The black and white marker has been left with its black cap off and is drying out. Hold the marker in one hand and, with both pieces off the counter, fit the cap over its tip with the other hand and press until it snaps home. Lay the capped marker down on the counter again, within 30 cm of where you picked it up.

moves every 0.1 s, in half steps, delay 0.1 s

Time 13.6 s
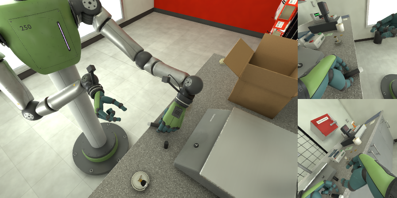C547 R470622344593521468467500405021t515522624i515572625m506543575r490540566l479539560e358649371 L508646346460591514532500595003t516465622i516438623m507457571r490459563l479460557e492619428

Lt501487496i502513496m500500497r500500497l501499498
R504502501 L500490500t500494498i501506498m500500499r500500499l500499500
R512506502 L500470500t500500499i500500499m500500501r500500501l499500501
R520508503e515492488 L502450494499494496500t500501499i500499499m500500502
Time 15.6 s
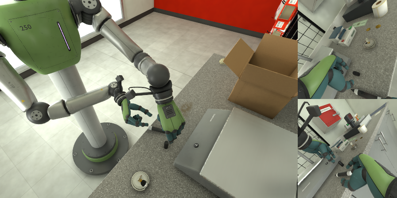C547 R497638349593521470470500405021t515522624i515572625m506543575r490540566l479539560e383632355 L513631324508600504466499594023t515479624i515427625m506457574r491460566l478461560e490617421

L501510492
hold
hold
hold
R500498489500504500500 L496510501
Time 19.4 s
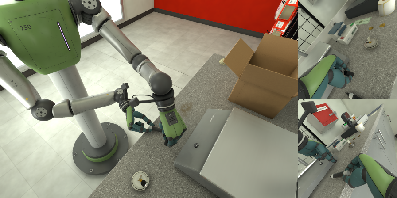C547 R499645343591521465464500407003t515534624i516559625m506544565r491541557l479541552e385633359 L514634324493600501460496592002t515465624i515439625m507457566r491460558l479460553e489618421

Rm500501498r499501499 L522466514492492533500m500500497
L526476516494492534500m500499498r499499499l500499499
L529480519494492534500
Rm500500499r500502499 L527482518494492534500
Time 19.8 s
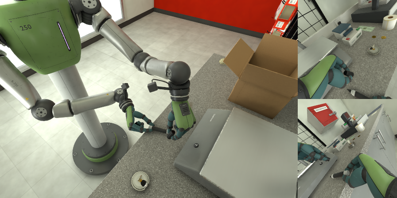C547 R499645343591521465464500407003t515534624i516559625m507545563r490542556l478542551e385633359 L518628327468595495457490590003t515465624i515439625m507456563r490459557l479459552e491615420

L527484518494492536500m500499499r500499499l500499499
L528482516494492534500
R500496500 L527482518494492534500
R500476500498498499500e500492483 L527484518494492534500
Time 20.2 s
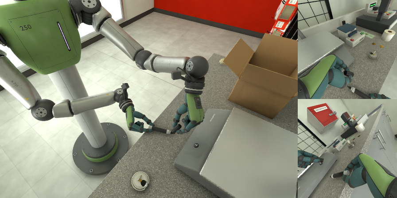C547 R499645343591521465464500407003t515534624i516559625m507545562r490543556l478542551e385633359 L523623330445583488455483588003t515465624i515439625m507455562r490458556l478458551e493612420

R498454499498494499500e499480461 L527486518494492534500
R493428495496488499500e492470438 L526484518494492534500
R489414490494482498500e480472431 L526484518492492533500
R484430473491474497500e454490439 L524484517492492533500
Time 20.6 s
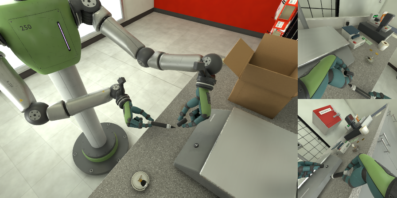C547 R498631343594519472472498404003t515534624i516559625m507545562r490543556l478542551e383628348 L528619334427565481455475586003t515465624i515439625m507455562r490458556l478458551e496608420

R480450455489468494500e430498439 L526484518494492534500
R475468444487466493500e420498438 L524486517494492534500
R475476444487464493500e420496446 L519486513494492534500
R474480442487464493500e418498456 L507490509495492532500
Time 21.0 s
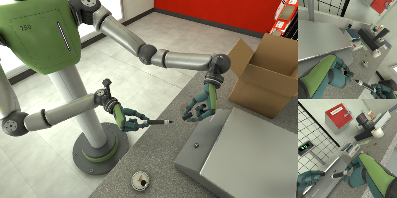C547 R494622333599514495496490401003t515534624i516559625m507545562r490543556l478542551e367627335 L533615337414543473457468585003t515465624i515439625m507455562r490458556l478458551e498604420

R475482440489464496500e423500466 L490494503496492530500
R479482446489466496500e437496475 L470500494495494526500
R482482449489468494500e449492477 L460504486496494522500
R493486461491472495500e470496489 L461506484498496516500
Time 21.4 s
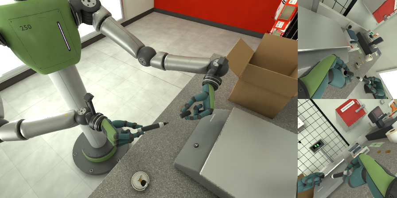C547 R489618322598511519521481404003t515534624i516559625m507545562r490543556l478542551e353626328 L528614336409525467460463584003t515465624i515439625m507455562r490458556l478458551e494610420

R504488476491476495500e491502501 L470506489499498510500
R519492494492482497500e511508510 L483502494498500506500
R524496504496486499500e522510516 L492500497t505470486r500499500
R517498506e515508512 L500500500
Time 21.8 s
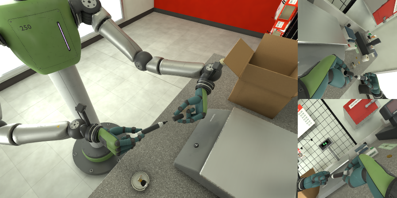C547 R492616320594511533534476409003t515534624i516559625m507545562r490543556l478542551e354627330 L523614334408519466461461584003t515465624i515439625m507455562r490458556l478458551e491614420

R506498502e507504505
Re502500501
hold
Rt505531486m499498503
Rm499500506
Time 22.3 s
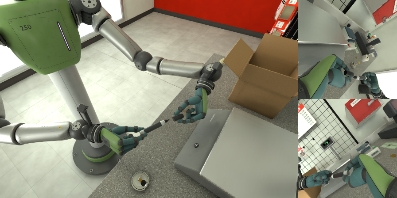C547 R493616320594510533535476409003t515534624i516559625m507545563r490543556l478542551e355628330 L523614334408519466461461584003t515465624i515439625m507455562r490457556l478458551e491614420

Rm499500507
Rm500500507
hold
Rm500499504
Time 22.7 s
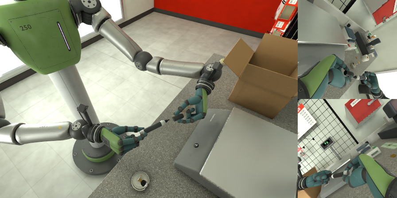C547 R493616320594510533535476409002t515534624i516559625m506543571r490543556l478542551e355628330 L523614334408520466461461584003t515465624i515439625m507455562r490457556l478458551e491614420

Rm500498503
Rm500498503
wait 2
Lm499501505
hold
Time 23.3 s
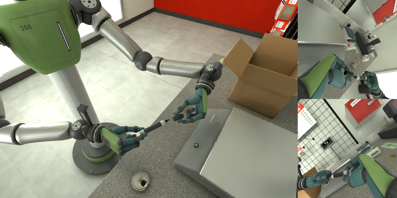C547 R493616320594510533535476409001t515534624i516559625m506541575r490543556l478542551e355628330 L523614334408520466461461584003t515465624i515439625m506455563r490457556l478458551e491614420

Lm499501505
Lm500502504
hold
Lm500502503
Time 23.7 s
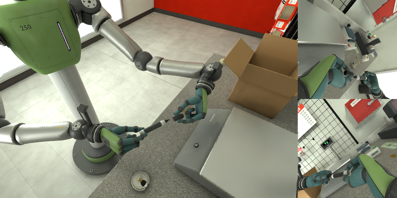C547 R493616320594510533535476409001t515534624i516559625m506541575r490543556l478542551e355628330 L523614334408520466461461584001t515465624i515439625m506459570r490457556l478458551e491614420

Lm500502503
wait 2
L497502503500496500500
L492502504499494502500
R500500500 L490504505499494502500
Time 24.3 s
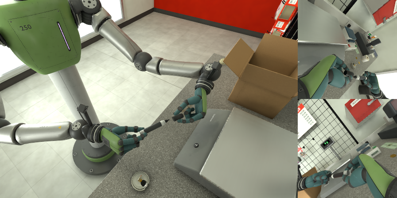C547 R493616320594510533535476409001t515534624i516559625m506541575r490543556l478542551e355628330 L523614335409519464459461583000t515465624i515439625m506460572r490457556l478458551e490616421

L490504505497492501500
L488504504497492501500
L487504502
L484502497499498502500
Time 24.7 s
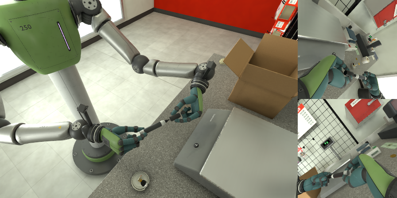C547 R493616320594510533535476409001t515534624i516559625m506541575r490543556l478542551e355628330 L520615335410518460456462581000t515465624i515439625m506460572r490457556l478458551e487622423

L484502492
L484502490
L487502493
L492500497
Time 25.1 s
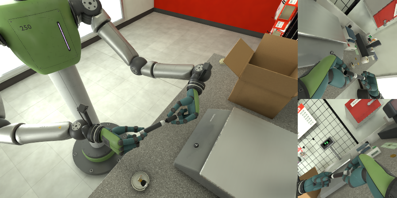C547 R493616320594510533535476409001t515534624i516559625m506541575r490543556l478542551e355628330 L517616334410517459456462581000t515465624i515439625m506460572r490457556l478458551e485624423

L496500499
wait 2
Rm500497502
Rm500498503
Rm500498503
Rm500499504
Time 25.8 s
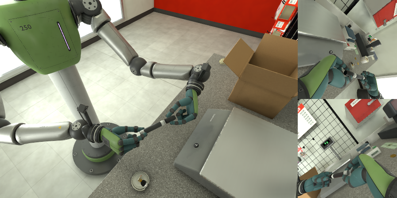C547 R493616320594510533535476409000t515534624i516559625m506538580r490543556l478542551e355628330 L516616334410517459456462581000t515465624i515439625m506460572r490457556l478458551e484624422

Rm500499504
Rm500499504
Rm500498503
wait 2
Rm500503507
Rm499505509
Rm499505508
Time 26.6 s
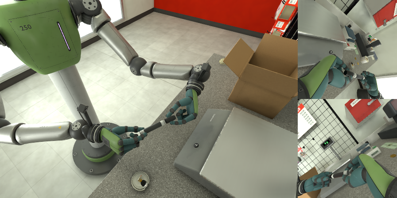C547 R493616320594510533535476409000t515534624i516559625m506538588r490543556l478542551e355628330 L517616334410517459456462581000t515465624i515439625m506460572r490457556l478458551e485624422

Rm500503506
Rm500501505
Rm500500504
Rm500500504
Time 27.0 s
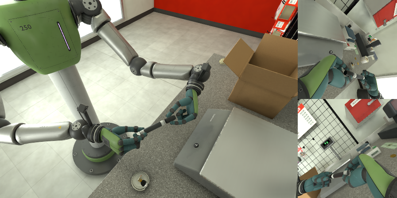C547 R493616320594510533535476409001t515534624i516559625m506541597r490543556l478542551e355628330 L517616334410517459456462581000t515465624i515439625m506460572r490457556l478458551e485624422

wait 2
Lm500500506
Lm500499507
Lm500499507
Lm500500505
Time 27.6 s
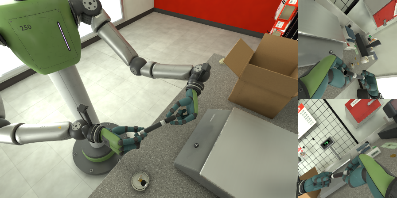C547 R493616320594510533535476409001t515534624i516559625m506541600r490543556l478542551e355628330 L517616334410517459456462581001t515465624i515439625m506460578r490457556l478458551e485624422

Lm500501504
Lm500501504
Lm499501504
hold
hold
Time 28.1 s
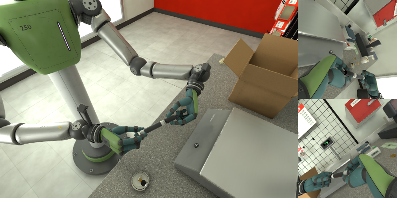C547 R493616320594510533535476409001t515534624i516559625m506540601r490543556l478542551e355628330 L517616334410517459456462581000t515465624i515439625m505461585r490457556l478458551e485624422

Rm500498502
hold
Rm500498503
Rm500500503
Rm500500504
Rm500501504
hold
Rm499502504
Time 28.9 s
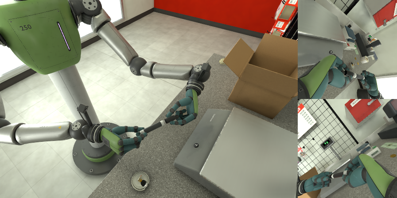C547 R493616320594510533535476409000t516534624i516559625m506539606r490543556l478542551e355628330 L517616334410517459456462581000t515465624i515439625m505461585r490457556l478458551e485624422

Rm499503505
hold
Rm500504505
hold
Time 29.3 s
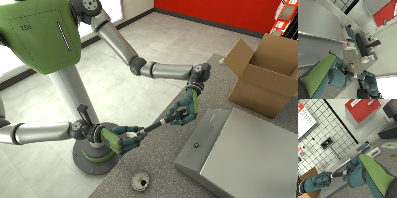C547 R493616320594510533535476409001t517534624i517559626m505540608r490543556l478542551e355628330 L517616334410517459456462581000t515465624i515439625m505461585r490457556l478458551e485624422

Rm500504505 L500500500501500498500
L499494502503498492500
L497490503506498489500
hold
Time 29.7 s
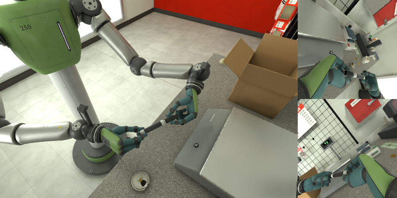C547 R493616320594510533535476409000t517534624i516559625m506539608r490543556l478542551e355628330 L516615334412522459453462580000t515465624i515439625m505461585r490457556l478458551e485624423

hold
L500498500
L500498500
hold
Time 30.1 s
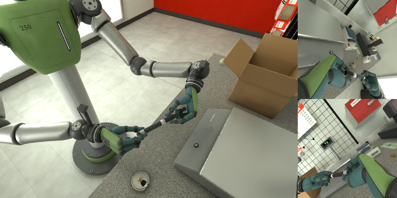C547 R493616320594510533535476409000t517534624i516559625m506539608r490543556l478542551e355628330 L516614334412523459453462580000t515465624i515439625m505461585r490457556l478458551e485624423

hold
L499500497500502500500
L495500496
L493500495
L491502497
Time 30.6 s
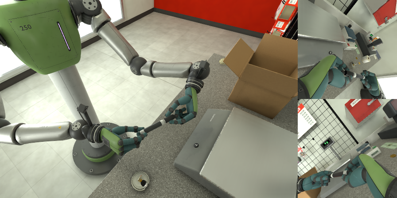C547 R492616320594510533535476409000t517534624i516559625m506539608r490543556l478542551e355628330 L516614334411523460454462580000t515465624i515439625m505461585r490457556l478458551e485624423

L487502495
L484502492
Rm499504505 L482502491m500501504
Rm499505506 L480504491
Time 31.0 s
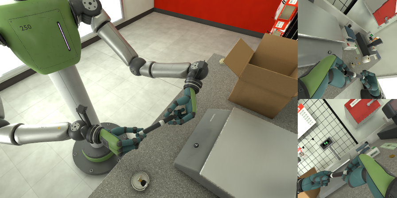C547 R492616319594511533534476409000t517534624i516559625m506539608r490543556l478542551e354627330 L514614333412523459453462580000t515465624i515439625m506462586r490457556l478458551e484624423

Rm499507507 L478504490m501501504
Rm498509508 L478504490500502500500m501500504
Rm499510508 L478504490m500499505
Lm499498506
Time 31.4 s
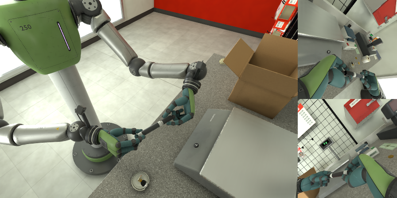C547 R491616318594511532534476409000t517534624i516559626m505540608r490543556l478542551e353627329 L513614332412524459453463580000t516465624i515439625m507464587r490457556l478458551e483625423

hold
L482504491
hold
L484504492
L489504494
L496502499
L501500503
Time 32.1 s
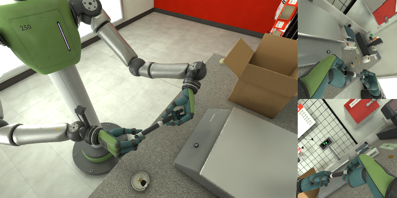C547 R491616318594511532534476409000t517535624i516560626m505540608r490543556l478542551e354627330 L513615332412524459453462580000t516465624i515439625m506464588r490457556l478458551e484625423

L507498505
L508498503
L506500502
Rm500502504
